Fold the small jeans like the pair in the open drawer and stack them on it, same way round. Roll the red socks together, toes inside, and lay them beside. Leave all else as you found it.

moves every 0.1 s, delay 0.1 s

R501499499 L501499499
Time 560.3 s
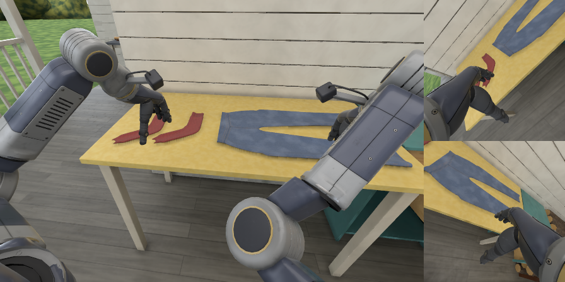C536 R575574343500600500534500594096t515488623i521606624m504606625r487607622l472604602e519571288 L461570362500600500466500406096t515512623i521394624m504394625r487393622l472396602e396564305 E520536

E491500
E468501
R500500498 L500499498 E435503
E402505
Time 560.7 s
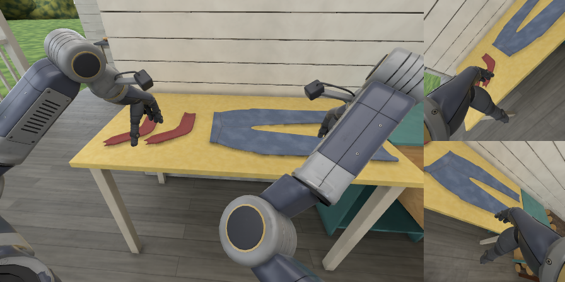C536 R561574351500600500523500597096t515488623i521606624m504606625r487607622l472604602e512571289 L445570356500600500477500403096t515512623i521394624m504394625r487393622l472396602e388564293 E513536

E377506
E366506
E369506
E387505
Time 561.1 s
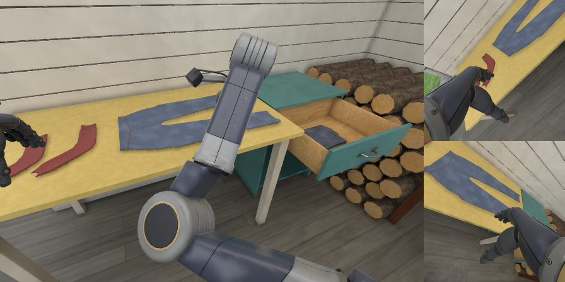C537 R488573366500600500469500595096t515488623i521606624m504606625r487607622l472604602e477570287 L386569310500600500531500405096t515512623i521394624m504394625r487393622l472396602e370563225 E482537

E417504
E452502
hold
hold
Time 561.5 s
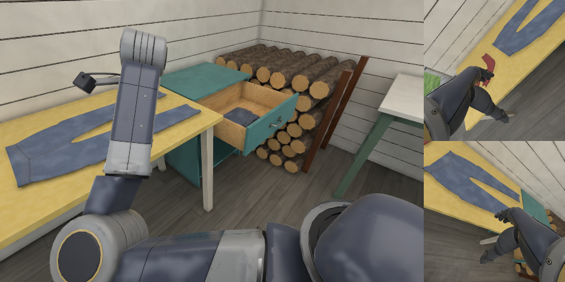C538 R449573357500600500443500582096t515488623i521606624m504606625r487607622l472604602e462570279 L368569275500600500557500418096t515512623i521394624m504394625r487393622l472396602e376563190 E465538

hold
hold
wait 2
B501499500
B505497502
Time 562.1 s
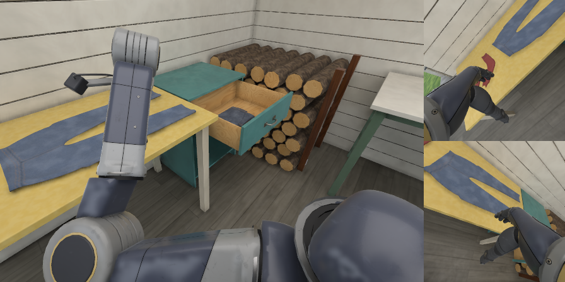C538 R448573357500600500442500582096t515488623i521606624m504606625r487607622l472604602e461570279 L367569274500600500558500418096t515512623i521394624m504394625r487393622l472396602e377563189 E465538

B512492504
B520486507
B527481509
B534477511
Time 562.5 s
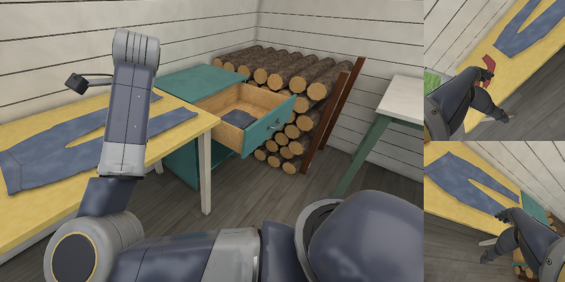C538 R448573358500600500442500582096t515488623i521606624m504606625r487607622l472604602e461570278 L367569274500600500558500418096t515512623i521394624m504394625r487393622l472396602e377563189 E465538

B540473513
B545469515
B550467517
B553465518
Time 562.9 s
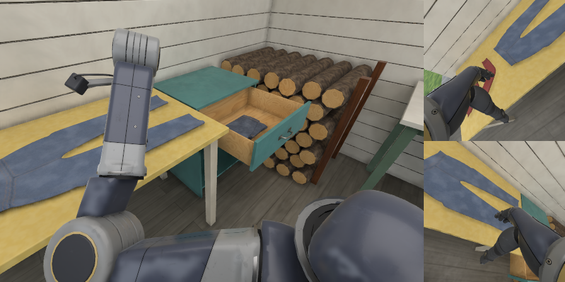C538 R448573357500600500442500582096t515488623i521606624m504606625r487607622l472604602e462570276 L367569274500600500558500418096t515512623i521394624m504394625r487393622l472396602e376563187 E465538

B555463519
B556462519
B557462519
B556462518
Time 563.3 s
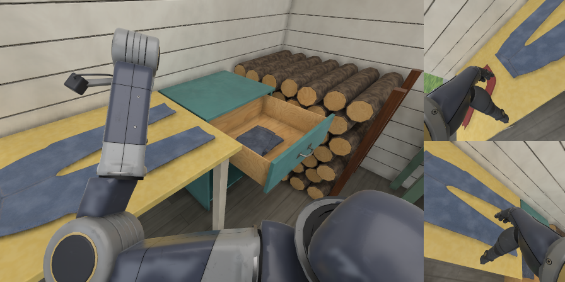C538 R448573357500600500443500582096t515488623i521606624m504606625r487607622l472604602e461570275 L367569274500600500558500418096t515512623i521394624m504394625r487393622l472396602e376563186 E465538

B554464518
B551466517
B547468516
B542471514
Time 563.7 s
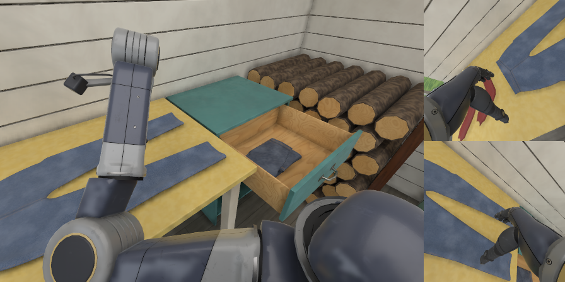C538 R448573357500600500442500582096t515488623i521606624m504606625r487607622l472604602e461570275 L367569274500600500558500418096t515512623i521394624m504394625r487393622l472396602e377563186 E465538

B537475512
B531480510
B524484508
B516489506
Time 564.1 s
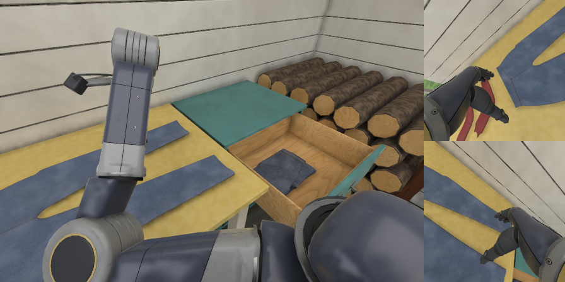C538 R448573357500600500442500582096t515488623i521606624m504606625r487607622l472604602e461570278 L367569273500600500558500418096t515512623i521394624m504394625r487393622l472396602e377563187 E465538

B508494503
hold
hold
hold
